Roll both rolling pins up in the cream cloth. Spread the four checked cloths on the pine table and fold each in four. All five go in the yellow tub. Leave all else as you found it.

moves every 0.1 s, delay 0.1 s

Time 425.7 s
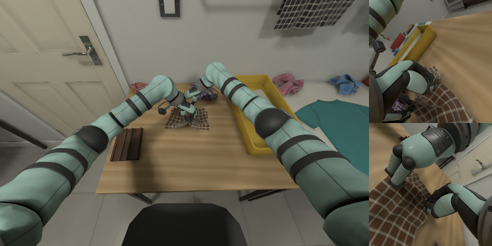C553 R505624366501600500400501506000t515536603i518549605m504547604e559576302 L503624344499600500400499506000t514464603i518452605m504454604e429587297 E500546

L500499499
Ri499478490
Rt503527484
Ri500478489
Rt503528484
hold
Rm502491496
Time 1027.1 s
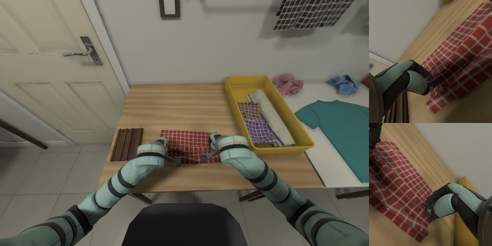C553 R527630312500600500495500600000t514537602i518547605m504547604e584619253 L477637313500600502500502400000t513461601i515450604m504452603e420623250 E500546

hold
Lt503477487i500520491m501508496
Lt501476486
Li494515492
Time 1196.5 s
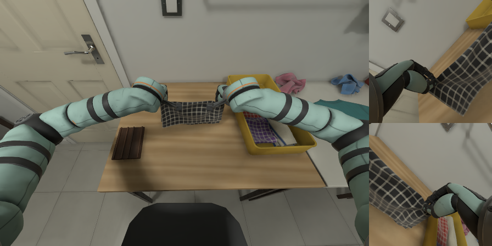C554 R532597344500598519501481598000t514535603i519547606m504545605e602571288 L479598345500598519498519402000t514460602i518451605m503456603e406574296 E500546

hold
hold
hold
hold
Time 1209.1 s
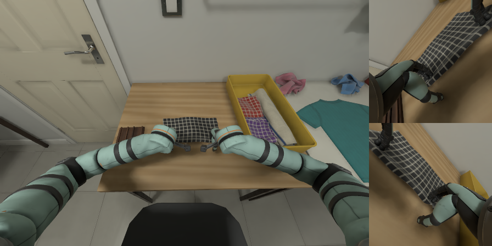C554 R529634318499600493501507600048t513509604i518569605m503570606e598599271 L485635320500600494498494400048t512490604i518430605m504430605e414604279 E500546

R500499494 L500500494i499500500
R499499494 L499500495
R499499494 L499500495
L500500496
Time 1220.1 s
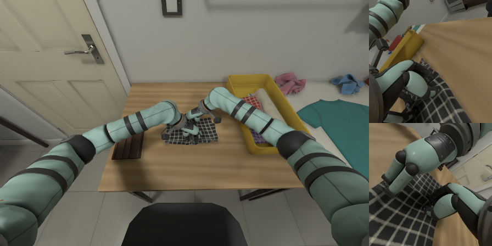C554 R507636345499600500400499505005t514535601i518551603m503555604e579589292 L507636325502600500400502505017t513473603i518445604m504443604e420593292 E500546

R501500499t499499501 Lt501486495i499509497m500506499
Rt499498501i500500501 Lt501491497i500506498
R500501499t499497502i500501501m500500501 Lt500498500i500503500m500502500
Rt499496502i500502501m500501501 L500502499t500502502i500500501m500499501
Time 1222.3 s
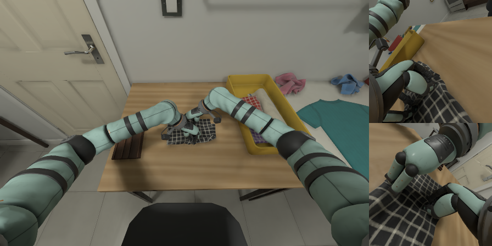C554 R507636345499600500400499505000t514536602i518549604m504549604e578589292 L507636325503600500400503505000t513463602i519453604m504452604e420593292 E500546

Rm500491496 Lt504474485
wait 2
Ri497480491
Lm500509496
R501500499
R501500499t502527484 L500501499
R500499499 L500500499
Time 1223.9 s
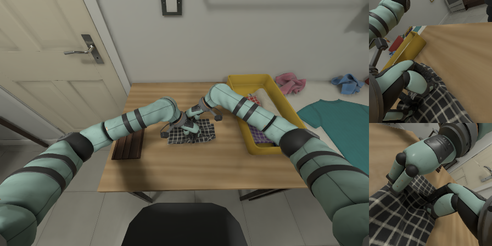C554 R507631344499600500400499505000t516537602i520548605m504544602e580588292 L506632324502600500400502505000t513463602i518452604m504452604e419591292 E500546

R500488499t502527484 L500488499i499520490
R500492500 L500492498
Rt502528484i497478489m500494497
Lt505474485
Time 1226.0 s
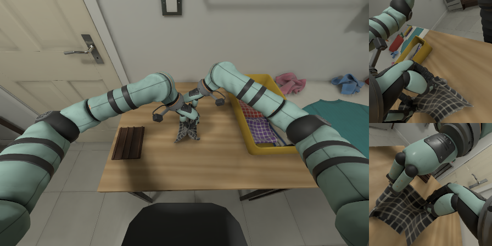C554 R502609344494600500400494505000t515538603i519549605m504544603e581578297 L502609325495600500400495505000t512463602i518453604m504452604e415575299 E500546

R491485499500500503500 L492485499500500504500
R491486499501500503500 L491486499500500504500
R490486499501500504500 L490486499500500504500
R489487499500500505500 L489487498500500504500
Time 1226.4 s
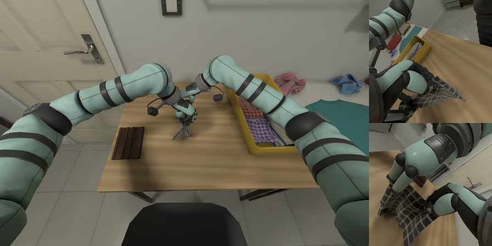C554 R498603344490599501401490505000t515538603i519549605m504544603e579576298 L498603325489599500401489505000t512463602i518453604m504452604e413569300 E500546

R491490499500500504500 L490490498500500503500
R493493499 L493493499500500502500
R496496499500500501500 L496495499500500502500
R499498500500500501500
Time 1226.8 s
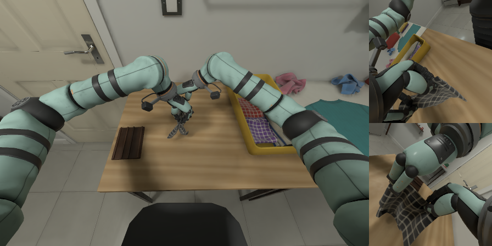C554 R494600344485599501401485505000t515538603i519549605m504544603e578575299 L494600325485599500401485504000t512463602i518453604m504452604e411565301 E500546

hold
hold
hold
hold
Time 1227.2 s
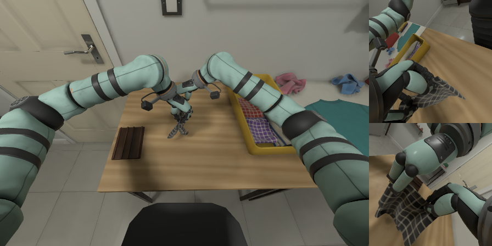C554 R494600345484599501401484505000t515538603i519549605m504544603e577575299 L493600325484599500401484504000t512463602i518453604m504452604e411564301 E500546

hold
hold
hold
hold
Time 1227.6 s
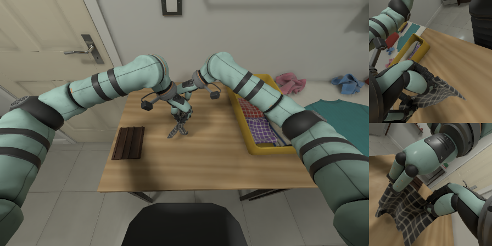C554 R494600345484599501401484505000t515538603i519549605m504544603e577575299 L493600325484599500401484504000t512463602i518453604m504452604e411564301 E500546

hold
R505497499500500498500 L506497498500500497500
R511496499500500495500 L512496498500500494500
R517496499500500492500 L517495498500500492500
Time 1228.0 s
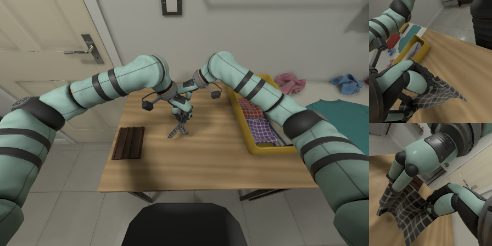C554 R496599344487599500401487505000t515538603i519549605m504544603e578575299 L495599325487599500401487505000t512463602i518453604m504452604e411564301 E500546

R521496499500500490500 L521494498500500491500
R522496499500500490500 L522495498500500490500
R522496499500500490500 L522496498500500490500
R521498499499500490500 L521497498500500490500
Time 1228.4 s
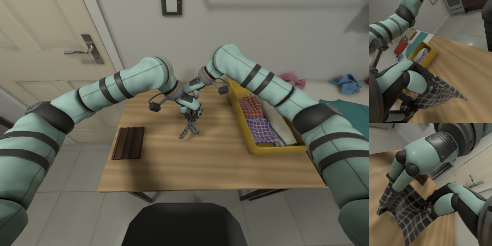C554 R505598344500600500400500505000t515538603i519549605m504544603e582570299 L504598324501600500400501505000t512463602i518453604m504452604e415568301 E500546

R521499499499500490500 L521499498500500490500
R521500499500500490500 L521500498500500490500
R521500500500500490500 L521500499500500490500e514520496
R520501500499500491500 L520502498500500491500
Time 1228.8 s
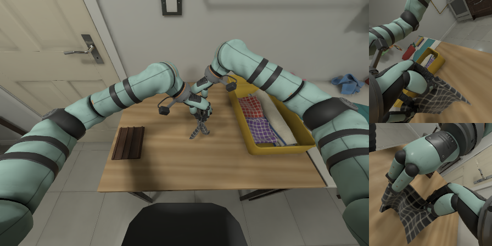C554 R513598344513599500401513505000t515537603i519549605m504544603e585565299 L513598324513599499401513505000t512463602i518453604m504452604e419574301 E500546

R517502499499500491500 L517502498500500491500
R513504499500500490500m500493497 L512503498500500490500
R507505499500500490500 L507506499500500490500
R504508499500500490500 L504509499500500490500
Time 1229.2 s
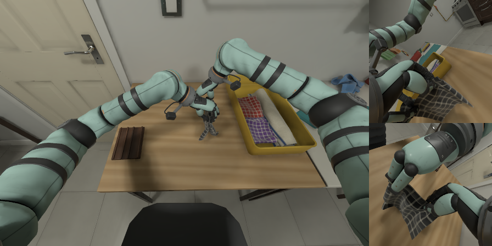C554 R521600344528596498404528505000t515537603i519549605m504544603e586561299 L521600324528596499404528505000t512463602i518453604m504452604e423582298 E500546

R502512500500500490500 L502512498500499490500
R500512500500500491500i498477489 L499512498500499491500
R497511499500499493500 L497512498500500493500
R493511499500500495500 L493511498500500495500
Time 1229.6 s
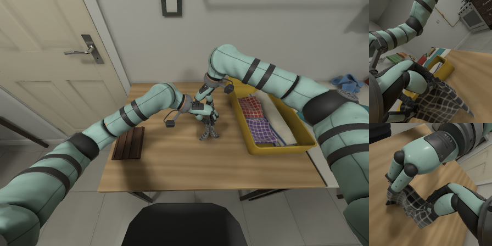C554 R522606344541591498409541504000t515537603i518549605m504543603e583560301 L522605324541591498409541504000t511463602i518453604m504452604e423592293 E500546

R489510499500500496500 L489510498500500496500
R486507499 L486507498
R484504500t503529482i499477488 L484504498m500510495
R482502500 L482503499
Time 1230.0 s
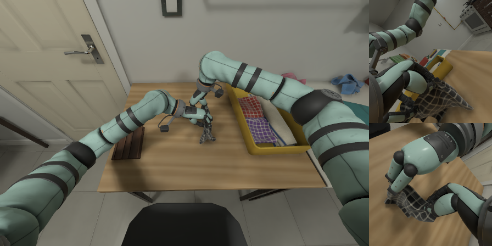C554 R517610344545589497411545504000t514537603i517549605m504543603e577562303 L517609324545589498411545504000t511463602i518453604m504452604e419597288 E500546

R481501499 L481502499
R481502499 L480502498
R481503499 L481503498
R481504499 L482504499
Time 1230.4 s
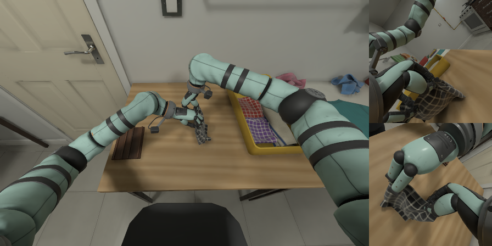C554 R509612344545589497411545504000t514537603i518549605m504543603e570562304 L509611324545589498411545504000t511462602i518453604m504452604e413597285 E500546

R483504500 L483505498
R487503500 L486504498
R491502499 L490503499
R495500499
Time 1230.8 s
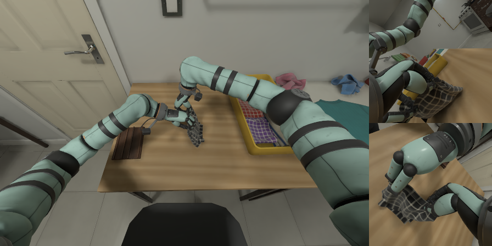C554 R502614344545589498411545504000t514537603i518549605m504543603e563564305 L502613325545589498411545504000t511463602i518453604m504452604e408598282 E500546

R499499499
hold
hold
hold
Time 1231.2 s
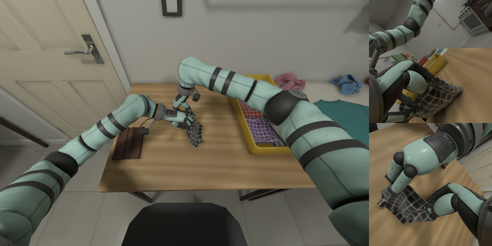C554 R501614344545589498411545504000t514537603i518549605m504543603e562564305 L501614325545589498411545504000t511462602i518453604m504452604e408598281 E500546

hold
hold
hold
R501499499 L500499498
R498501499 L497501498
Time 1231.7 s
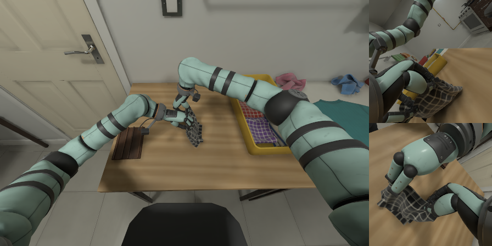C554 R501614344545589498411545504000t514537603i518549605m504543603e562564305 L501614325545589498411545504000t511462602i518453604m504452604e408598281 E500546

R494503499 L494503498
R490505500 L490505498
R488507500 L488507499
R488508499 L487508499
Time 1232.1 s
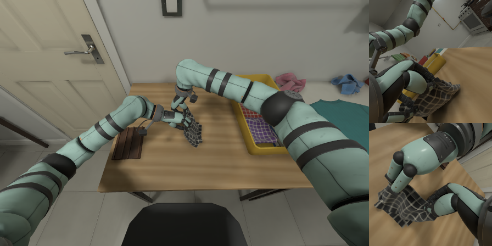C554 R498616345545589498411545504000t514537603i518549605m504543603e559565305 L498616325545589498411545504000t511463602i518453604m504452604e406599280 E500546

R488508499 L488509498
R489509499 L488509498
R490510499 L488510499
R489510499 L489510499
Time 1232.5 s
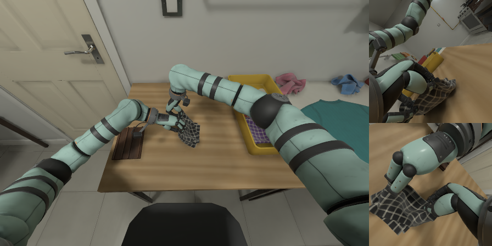C554 R493621345545589498411545504000t514537603i518549605m504543603e553567305 L493620325545589498411545504000t511463602i518453604m504452604e403600276 E500546

R489510500501500501500 L489510498500500501500
R490510500501500502500 L489511498
R491510499500500502500 L490511499500500502500
R491510499500500502500 L490511499
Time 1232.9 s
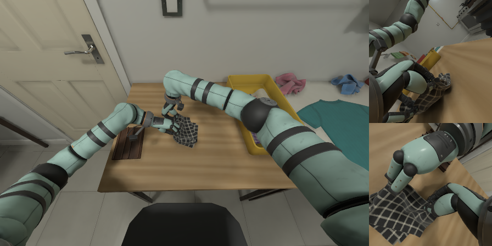C554 R488626345544590498410544504000t514537603i518549605m504543603e547569303 L487625325545589498411545504000t511463602i518453604m504452604e401601273 E500546

R491510500501500502500 L491510498500500503500
R493508499501500502500 L493508498
R495505499500500502500 L495506499500500502500
L498503499
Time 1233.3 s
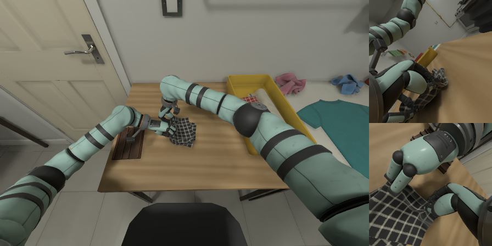C554 R483631345542591498409542505000t514537603i518549605m504543603e543572302 L483630325542591498409542504000t511463602i518453604m504452604e400602272 E500546

hold
hold
hold
hold
R500499499501500502500t503526485i499479490m500495497 L499499498500500502500t505476487i499518492m500509496
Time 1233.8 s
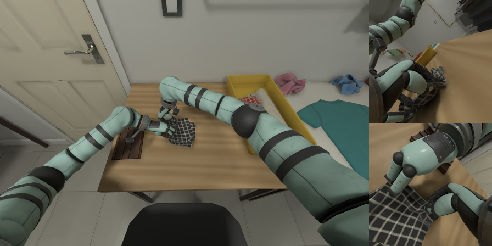C554 R482632345541591498409541504000t514537603i518549605m504543603e542572302 L482631325541591498409541504000t511463602i518453604m504452604e400602272 E500546

R499500500501500504500t501514494i499487495m500499500 L497500497500500504500t504489495i499509496m500504498
R498499500500500506500t499496500i500499499m500506501 L497500497500500505500t502504501i500499500m500498500
R498499500500500506500t498493501i501500500m500506502 L497499498500500506500t503509502i501496501m501497501
R498499499501500506500t498486501i500506500m500512502 L497499499501500506500t503514502i501491501m501493501
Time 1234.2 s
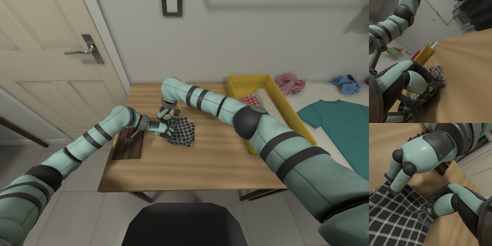C554 R481632345535594498407535505000t515535603i517549605m503546604e543574301 L481632324536593498407536504000t511465603i517453604m503451604e399601272 E500546

R497499499501500506500t498490501i500504500m500504501 L497499499501500506500t502510502i501494501m500497501
R497499499500500506500t499490500i500507500m500507500 L497500499500500506500t500509501i500493500m500494500
R498499499500500506500t500498500i500502500m500501500 L497499499500500506500t500503500i500498500m500498500
R498499498500500506500t500494500i500507500m500507500 L497499500500500506500t499506500i500494500m500493500
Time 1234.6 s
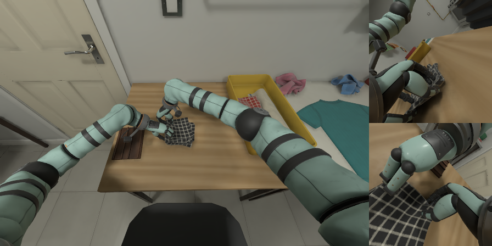C554 R479633345527596499404527505018t512523604i518554605m503554605e545576301 L479632324527596499404527504019t513477605i518445605m504445605e397598274 E500546

R497499499500500506500t500498500i500503500m500503500 L497499499500500506500t500501500i500499500m500498500
R497498499501500506500t500493500i500508500m500508500 L497498499501500506500t500506500i500494500m500494500
R497498498501500505500t500498500i500502500m500502500 L497498499501500505500t500502500i500498500m500499500
R498499499500500505500t500493500i500506500m500506500 L497499499500500505500t500507500i500493500m500493500
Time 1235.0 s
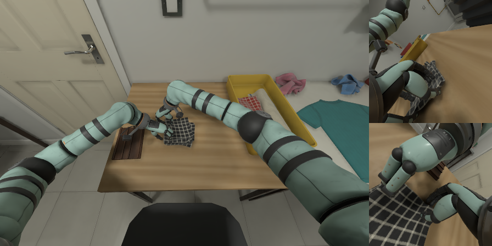C554 R477633345519598499402519505026t512520604i518559605m503559605e548578300 L477632324519598499402519505026t513480605i518442605m504441605e396595276 E500546

R497499499500500506500t500498500i500502500m500502500 L497499499500500506500t500502500i500499500m500499500
R497499498500500508500t500493500i500506500m500507500 L497499499500500508500t500507500i500494500m500494500
R497500498500500509500m500505500 L496500499500500509500m500495500
R498500499501500508500 L497500499500500508500
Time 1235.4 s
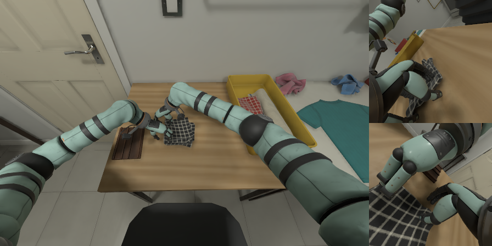C554 R475633345508600499400508505038t512514604i518565605m503565605e549581300 L474633324508600500400508505038t513486605i518436605m503436605e396592278 E500546

R499500499501500507500 L497500500500500506500i500498500
R499500499 L497500500501500504500
L499498499
R500493498 L500493498
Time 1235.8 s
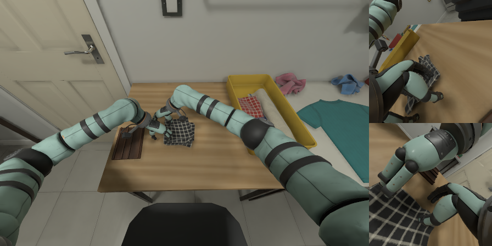C554 R473634345500600500400500505044t512511604i518567605m503568605e551584298 L473633325500600500400500504044t513489605i518433605m503432605e395590280 E500546

R501487498 L501487498
R502483499 L502483499
R501482499 L502483499
R501488499 L501489499
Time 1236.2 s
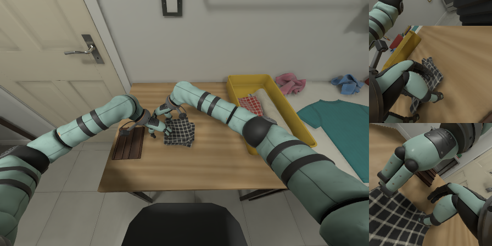C554 R474629345500600500400500505044t512511604i518567605m503568605e552582299 L473628325500600500400500504044t513489605i518433605m503432605e395587281 E500546

L500495499
hold
hold
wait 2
R501498498 L502499499
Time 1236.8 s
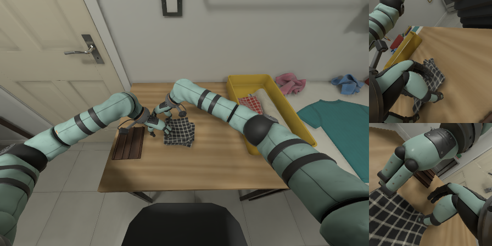C554 R474627345500600500400500505044t512511604i518567605m503568605e553581300 L473626324500600500400500504044t513489605i518433605m503432605e394586281 E500546

R502498498
hold
L501498499
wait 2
R506495500500502500500i500501500 L497494499500497500500
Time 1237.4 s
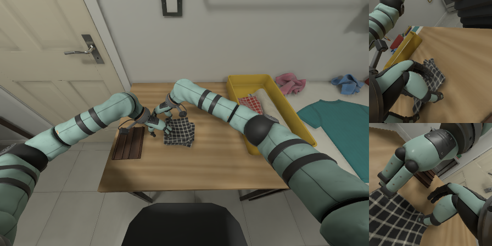C554 R474627345500600500400500505044t512511604i518567605m503568605e553581300 L473626324500600500400500504044t513489605i518433605m503432605e394586281 E500546

R511492500500505500500t501499500i500502500m500501500 L492489498500492499500
R516490500500508500500 L488484497500488498500
R520489501500509499500t500498500i500502500m500502500 L485481497500485498500e483495486
R521491502500509499500 L484480498500484498500e483494485
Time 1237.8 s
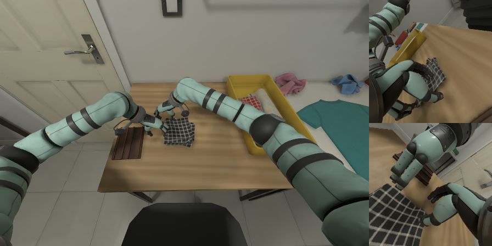C554 R478625346501600500401501512045t513511604i518569605m503568605e559580300 L470622324502600500400502493044t513489605i518433605m503432605e390584278 E500546

R520493502499510500500t500498500 L483481498500484497500e482490486
R520496502499510500500i500501500 L484481498501484497500e482488486
R520499502500510499500t500498500i500502500m500501500 L485481498501484498500e484488486
R521500503500511499500 L484481498500484498500e486488486
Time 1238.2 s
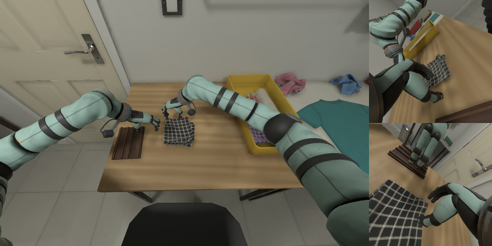C554 R487622347501600499404502527048t513509604i518570605m503570605e568580299 L462614324506600502405506469044t513489605i518433605m503432605e381579272 E500546

R521502503500512499500m500502500 L484481497501483498500
R521505503500511499500t500499500 L485482497501483498500
R520505504500511500500t500499500i500501500m500502500 L485481498501483499500
R518506504500510500500t500499500 L485482498502484499500
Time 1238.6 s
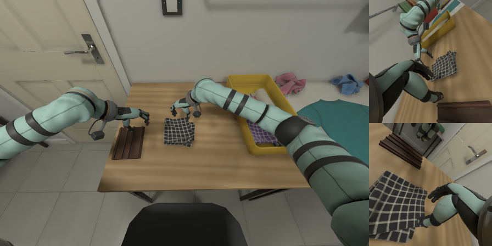C554 R496624349503600499410503543051t512508604i518571605m503571605e576580298 L455606323508600505417509445044t513489605i518433605m503432605e374573265 E500546

R515507502500508500500 L486483497502484498500
R511507501500506499500 L487484497502485498500
R507508500500504499500 L487485497502486499500
R504509500500502500500 L488486497502487499500
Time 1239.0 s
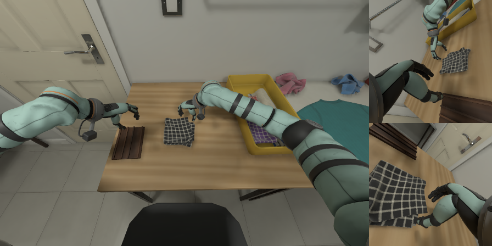C554 R502627350503600498416503554053t512507604i518572605m503572605e580582295 L448599323509599510433513427044t513489605i518433605m503432605e369566258 E500546

R502509499 L490488497502488498500
R501508499 L492490498502491499500
R500507499 L495493498501494500500
R500503499
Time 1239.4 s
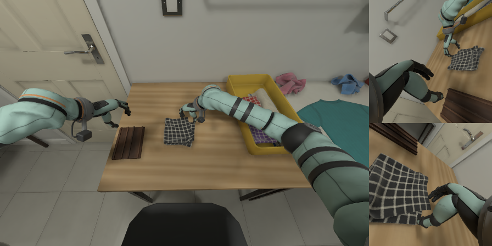C554 R503632350503600498417504556053t512507604i518572605m503572605e580584294 L443594322509599514447517417044t513489605i518433605m503432605e367561254 E500546

L500498499
hold
hold
R502498499500502500500t500501500i500498500m500498500
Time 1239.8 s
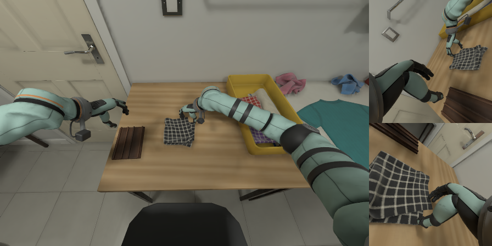C554 R503633350503600498417504556053t512507604i518572605m503572605e580585294 L442593322509599515449517415044t513489605i518433605m503432605e367560253 E500546

R503499499500504500500t500506500i500497500
R503499498500505500500t500503500i500498500
R503499498500505500500t500505500i500497500m500498500
R503499499500505500500t501515498i499490499m500494499
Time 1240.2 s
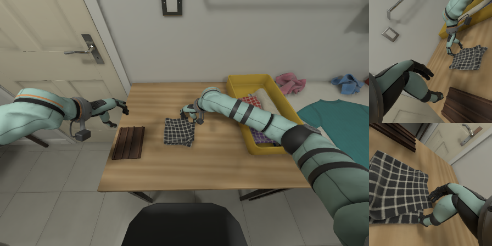C554 R504633350503600498421504561047t513510604i518570605m503571605e580585294 L442594322509599515449517415044t513489605i518433605m503432605e367560253 E500546

R503499499501504500500t500502500i500497500m500496500
R502501499t501509499i500494499m500496499
R501502499500501500500t500494501i500503501m500500501
R501502499i500502500
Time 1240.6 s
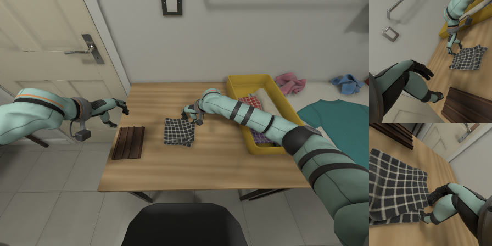C554 R505634350503600498424503565034t513518604i518563605m503566605e581586293 L442594322509599515449517415044t513489605i518433605m503432605e367560253 E500546

R501502499
Ri500501500
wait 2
R500499499
hold
R501499499
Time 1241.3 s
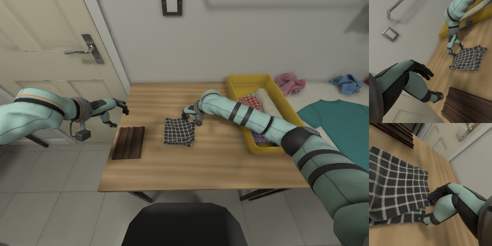C554 R505635350503600498424504565041t513513605i518566605m503567606e581586293 L442594322509599515449517415044t513489605i518433605m503432605e367560253 E500546

hold
R501499498t500503500i500498500m500499500
R502499498t500508499i500495499m500497499
R503499498t501516497i500490498m500494498
R503499497t502523494i500485497m500491498
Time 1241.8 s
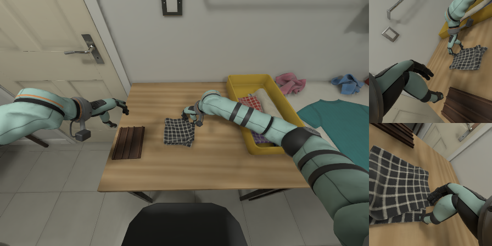C554 R505635350503600498424504565034t513517604i518563605m503565605e581586293 L442594322509599515449517415044t513489605i518433605m503432605e367560253 E500546

Rt502524492i500484496m501490498
R502499498t501515495i500489498m501492499
R503500498t500506499m500494499
R501498499t498481506i500510503m500503502
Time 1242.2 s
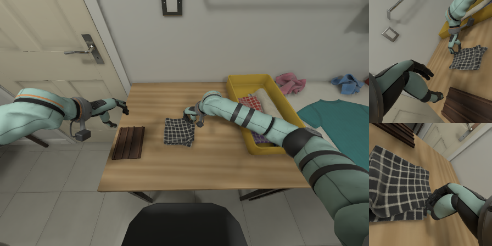C554 R506636349503600498424503565000t515539598i518548602m504554603e582587292 L442594322509599514449517415044t513489605i518433605m503432605e367560253 E500546

Rt498481506
Rm500505502
Ri500504501
hold
